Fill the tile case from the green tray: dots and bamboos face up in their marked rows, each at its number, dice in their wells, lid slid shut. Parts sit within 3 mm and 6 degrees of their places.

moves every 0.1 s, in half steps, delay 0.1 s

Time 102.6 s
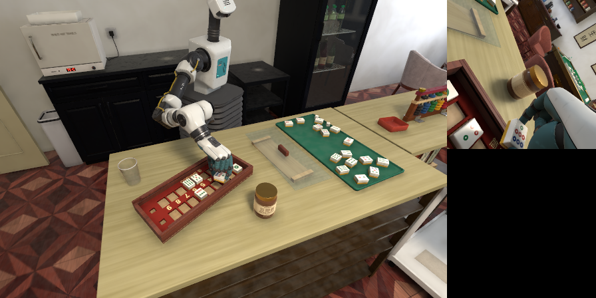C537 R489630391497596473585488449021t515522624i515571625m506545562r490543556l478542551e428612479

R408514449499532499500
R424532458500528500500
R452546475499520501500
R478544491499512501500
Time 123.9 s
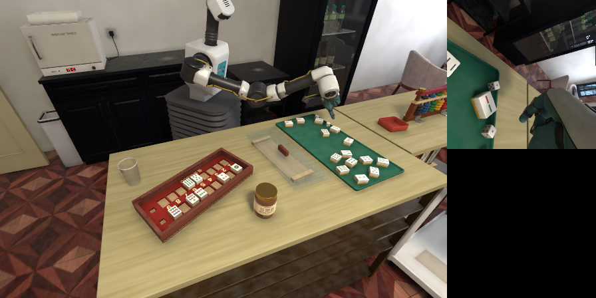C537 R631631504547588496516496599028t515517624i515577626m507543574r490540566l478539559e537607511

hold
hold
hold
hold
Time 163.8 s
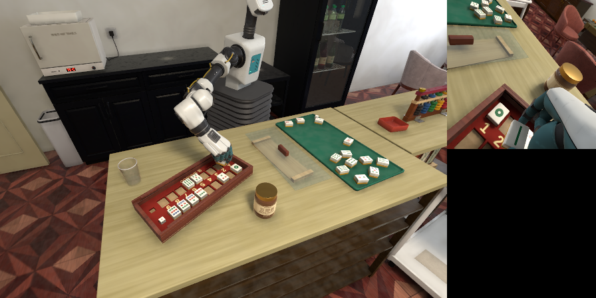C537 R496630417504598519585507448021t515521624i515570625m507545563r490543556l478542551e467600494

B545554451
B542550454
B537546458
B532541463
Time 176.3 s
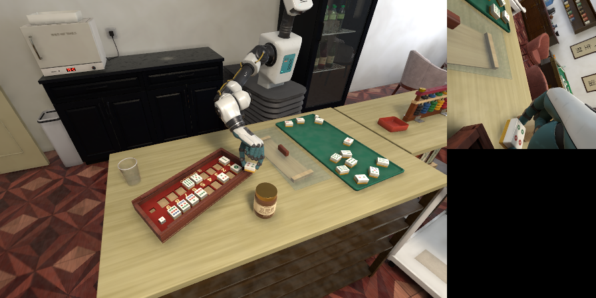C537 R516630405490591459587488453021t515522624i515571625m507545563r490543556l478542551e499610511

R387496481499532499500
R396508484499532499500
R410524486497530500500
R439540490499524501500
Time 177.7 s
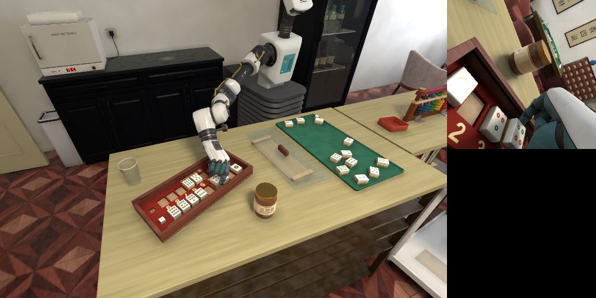C537 R490640400480591463570487430021t515522624i515571625m507545563r490543556l478542551e498609511

R502494507
hold
hold
R499498501501500501500
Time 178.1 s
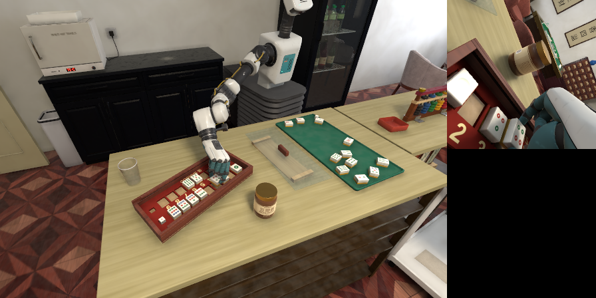C537 R490640401480591463570487430021t515522624i515571625m507545563r490543556l478542551e498609512

R496502499503500503500
R500504500
R502504504
R500506506
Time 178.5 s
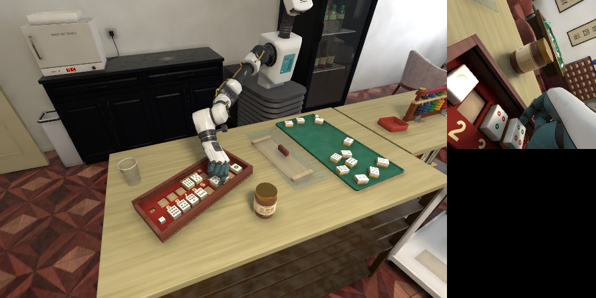C537 R490641400479591464570488430021t515522624i515571625m507545563r490543556l478542551e500608510

R500508506
R502506504
hold
hold
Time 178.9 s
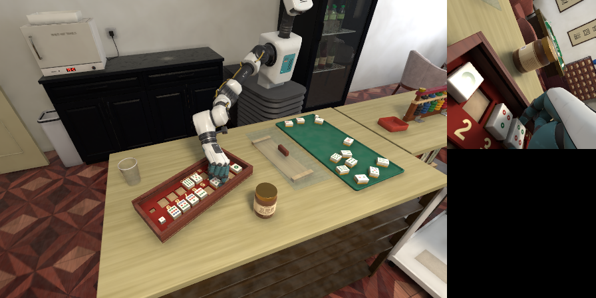C537 R490643400479591464570488430021t515522624i515571625m507545563r490543556l478542551e500609510

hold
hold
Rt500507499i501493499
R500494506t501500500i500499500
R500490506t500498500i500502500
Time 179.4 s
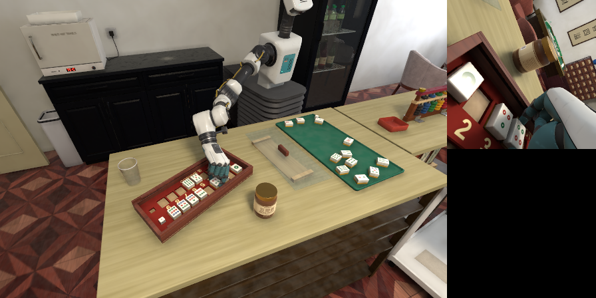C537 R490643400479591464570488430022t515522624i515571626m507545563r490543556l478542551e501609510

R500488506t500496500i500504500
R500480506
R500472506i500503500m500500501r500499501l500500501
R503458506500498500500m500499505r500498504l500498504
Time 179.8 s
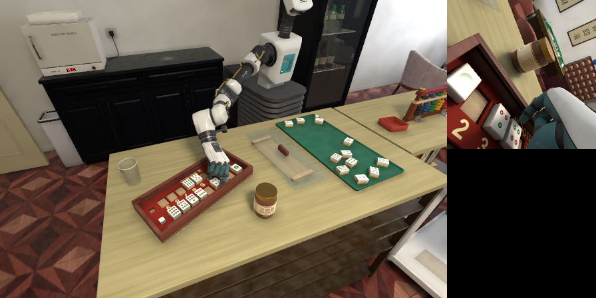C537 R490641400479591464570488430028t515518624i515575626m507545563r490543556l478542551e500609510

R514446505m500498507l500499503
R546446506499494501500m500498508r500499506l501498505
R580456508499488501500m500500506l500500503
R608474509499484501500r500499504l500500503
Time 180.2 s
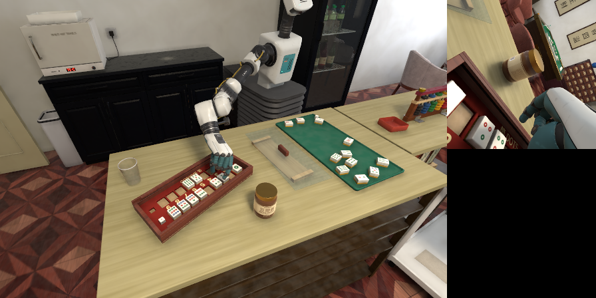C537 R497631400480591463573489433028t515517624i515576626m507543572r490541563l478540556e500608510

R618488507499484501500m500500502r500500502l500500502
R623496507499484501500r500500502
R623498507499484501500r500500502
R623496507499484501500l501500501
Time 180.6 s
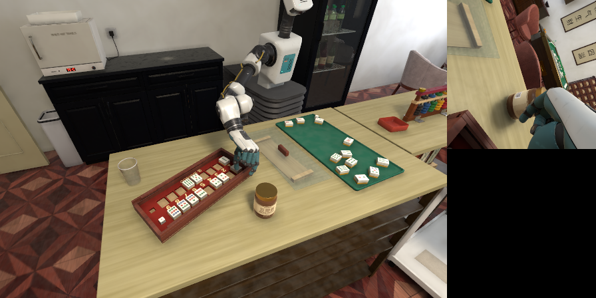C537 R521630401483590460580489442028t515517624i515576626m507543574r490540565l478540558e508614508

R622496506497484500500
R622494506497484500500
R621496507499484501500l500499501
R623494507499484501500
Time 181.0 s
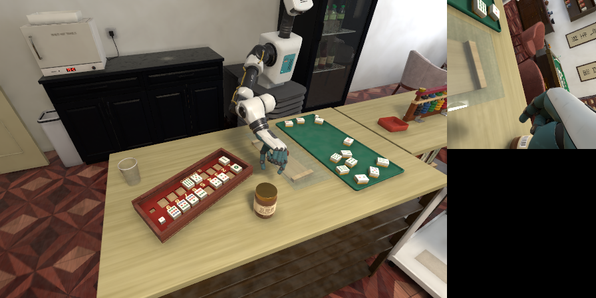C537 R546630402487589457586489451028t515517624i515576626m507543574r490540566l479539559e523620505

R623496507499484501500
R622496506499484501500
R622496506499484501500
R625496506499484501500
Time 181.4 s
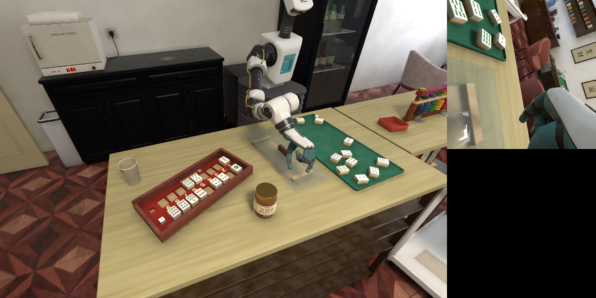C537 R567630402490589455591490460028t515517624i515576626m507543574r490540566l478539560e536622503

R623496507499484501500
R623496507499484501500
R621496507497484500500
R621502507497484500500
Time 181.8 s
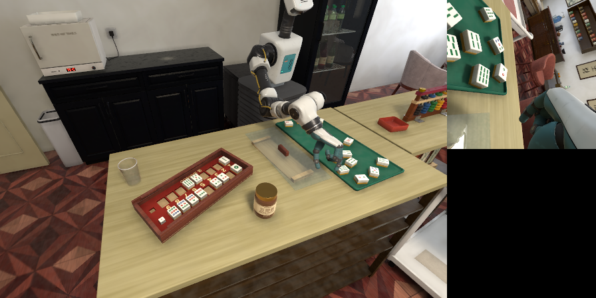C537 R592630403494589454595490470028t515517624i515576626m507543574r490540566l478539560e555619502

R619510506499486501500
R611522506499486501500
R599530507499486501500
R574532505497490500500
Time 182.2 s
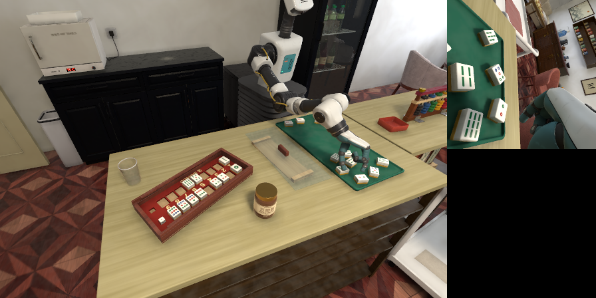C537 R617635404499588453598491481028t515517624i515576626m507543574r490540566l478539560e573611503

R555524505499494499500
R529514504
hold
hold
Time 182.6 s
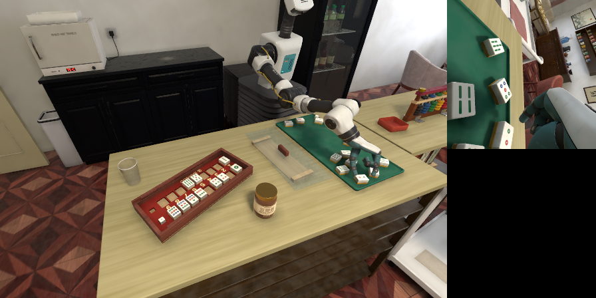C537 R625639404500588453598491483028t515517624i515576626m507543574r490540566l478539560e577608503

hold
hold
hold
R497496503
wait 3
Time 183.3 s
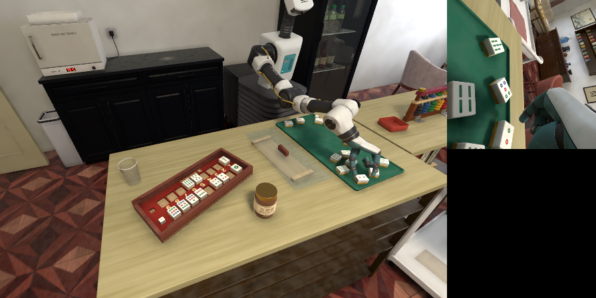C537 R624639404501588453598491483028t515517624i515576626m507543574r490540566l478539560e577608503

R502508504t500498500i500502500
R502520504
R502524504
R499516504
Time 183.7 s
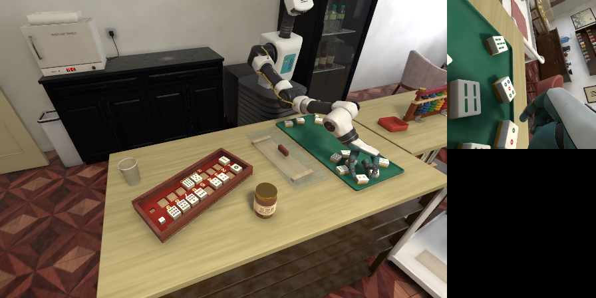C537 R624642404500588453598491483030t515516624i515578626m507543574r490540566l478539560e577609503

R499508504
hold
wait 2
Rt500505500i500494500
hold
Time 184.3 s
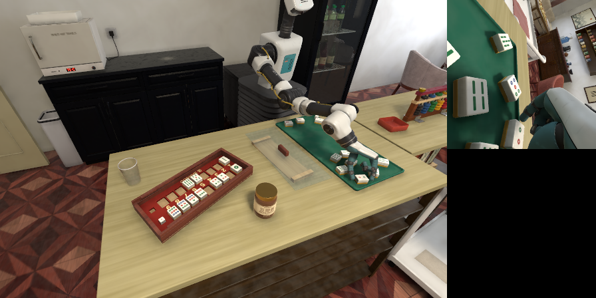C537 R624644404501588453598491483030t515516624i515578626m507543574r490540566l478539560e577610504

Rt500505500i500494500
Rt500504500i500494500
Rt501501500i501496499
Rt501507499i502491498m500500499r500500498l500501498
